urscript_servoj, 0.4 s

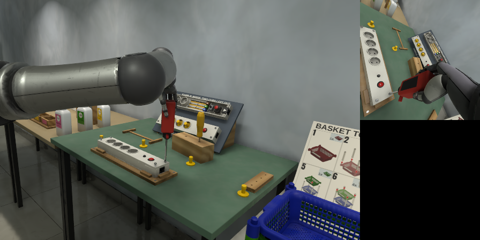R joints 123 74 63 105 -91 -56 19, 524 -265 231, 3 2 -100, 97 23 3, 34, tips 0 19 103, 19 63 106, 6 67 105, -12 72 102. Torso joints 764. Base. Camera -215 -688 433, 87 43 -26, 45 -89 5
servoj([2.1542, 1.2908, 1.1065, 1.8332, -1.5913, -0.9784, 0.3314])
rq_move(148)
set_thumb([0.000, 0.019, 0.103])
set_index([0.019, 0.063, 0.106])
set_middle([0.006, 0.067, 0.105])
set_ring([-0.012, 0.072, 0.102])
set_torso([0.764])
set_base([0.000, 0.000, 0.0000])

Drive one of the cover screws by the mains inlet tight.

servoj([2.1366, 1.2919, 1.1134, 1.7854, -1.4784, -0.9646, 0.1435])
rq_move(195)
set_thumb([0.023, 0.065, 0.078])
set_index([0.017, 0.052, 0.104])
set_middle([0.004, 0.042, 0.096])
set_ring([-0.012, 0.062, 0.101])
set_base([0.000, 0.000, -0.0001])
